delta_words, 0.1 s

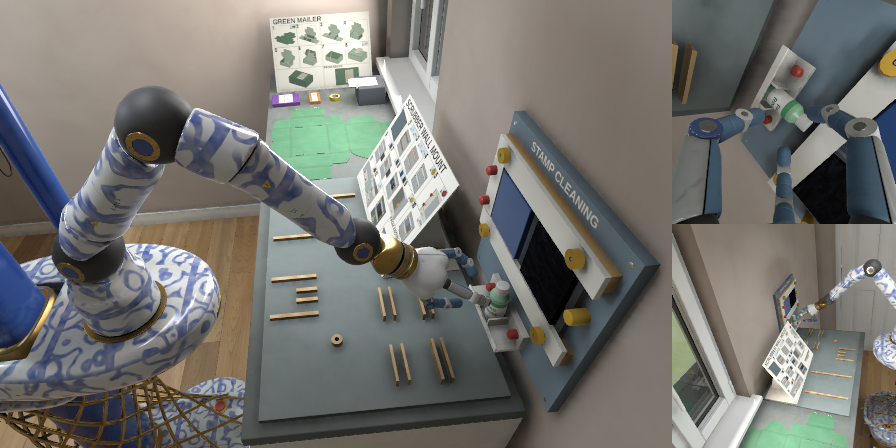R 214 613 482, 80 59 5, 59 -80 7, 57, tips 0 -33 146, 33 19 147, -33 19 147. Base. Camera 801, -3 67 74, 100 4 0

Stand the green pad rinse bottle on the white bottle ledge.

R left 41 up 22 near 3 tipaway 0 open 36t500476500i516510499m484509499 B500500500
